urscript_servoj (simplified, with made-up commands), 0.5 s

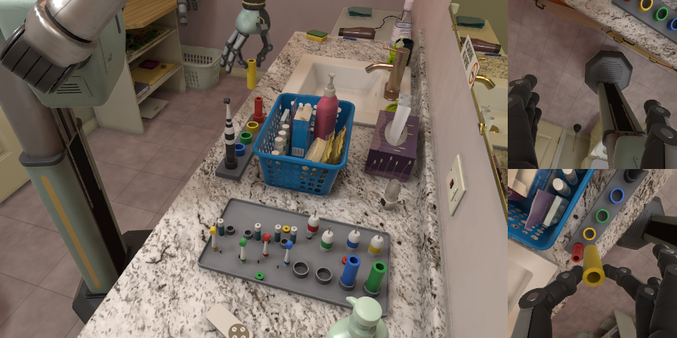R joints 131 -2 -115 89 -65 44 -19, 488 53 253, -4 -2 -100, -95 -31 4, 19, tips 0 -18 145, 23 79 145, 0 18 146, -23 79 145. L joints 159 49 -107 140 -79 56 -91, 301 208 345, 0 0 -100, 0 -100 0, 126, tips 0 76 145, 23 -74 147, 0 -74 147, -23 -74 147. Torso joints 762. Base. Camera 433 -914 670, 5 76 -64, 100 -6 0
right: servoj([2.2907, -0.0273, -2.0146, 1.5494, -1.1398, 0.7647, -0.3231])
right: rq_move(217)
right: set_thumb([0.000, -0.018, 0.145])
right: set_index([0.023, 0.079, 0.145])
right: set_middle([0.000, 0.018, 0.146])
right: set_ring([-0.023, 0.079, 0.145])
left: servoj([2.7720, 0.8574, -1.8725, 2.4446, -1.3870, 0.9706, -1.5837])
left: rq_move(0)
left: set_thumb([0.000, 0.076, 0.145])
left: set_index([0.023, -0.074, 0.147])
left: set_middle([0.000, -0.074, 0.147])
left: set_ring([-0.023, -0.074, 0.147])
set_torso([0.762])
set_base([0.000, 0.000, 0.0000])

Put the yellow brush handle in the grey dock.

right: servoj([2.0984, -0.0525, -2.0912, 1.6043, -1.0218, 0.5492, -0.3905])
right: rq_move(246)
right: set_thumb([0.000, -0.003, 0.139])
right: set_index([0.023, 0.079, 0.144])
right: set_middle([0.000, -0.006, 0.135])
right: set_ring([-0.023, 0.079, 0.144])
left: servoj([2.7739, 0.8608, -1.8715, 2.4475, -1.3873, 0.9724, -1.5829])
